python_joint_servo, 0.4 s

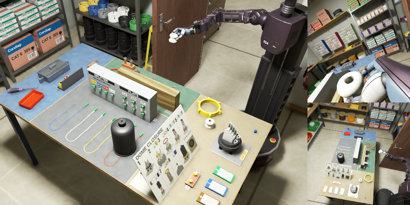R joints 12 71 -11 116 7 -67 148, 538 -440 345, 93 9 -36, 9 -100 0, 24, tips 13 13 105, 12 61 106, 5 38 53, -8 36 47, -18 35 43. Torso joints 750. Base. Camera 1609 789 1331, -43 -58 -70, -80 59 0
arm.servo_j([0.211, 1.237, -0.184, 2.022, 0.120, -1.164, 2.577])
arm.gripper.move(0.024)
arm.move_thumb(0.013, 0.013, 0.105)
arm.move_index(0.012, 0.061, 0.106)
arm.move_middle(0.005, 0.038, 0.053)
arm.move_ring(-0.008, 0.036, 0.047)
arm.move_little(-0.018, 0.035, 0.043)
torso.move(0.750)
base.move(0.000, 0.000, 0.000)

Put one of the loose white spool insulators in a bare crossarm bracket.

arm.servo_j([0.211, 1.238, -0.183, 2.027, 0.120, -1.169, 2.577])
arm.gripper.move(0.009)
arm.move_thumb(0.014, 0.030, 0.102)
arm.move_index(0.015, 0.044, 0.101)
arm.move_middle(0.005, 0.038, 0.052)
arm.move_little(-0.018, 0.034, 0.043)
base.move(0.032, -0.094, 0.119)
